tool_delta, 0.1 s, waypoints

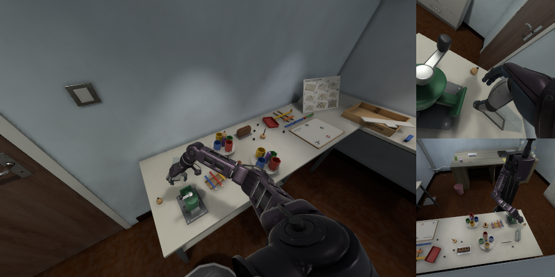R -142 598 357, 0 100 0, -97 0 -23, 45, tips 13 11 104, 20 68 105, 5 68 105, -8 34 56, -17 33 50. Base. Head -31 42. Camera 709, 0 67 74, 100 0 0

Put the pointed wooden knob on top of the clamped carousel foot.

R520600516500499471501t500500500i500500500m500500500r501500500l500500500 B500500500 E503500
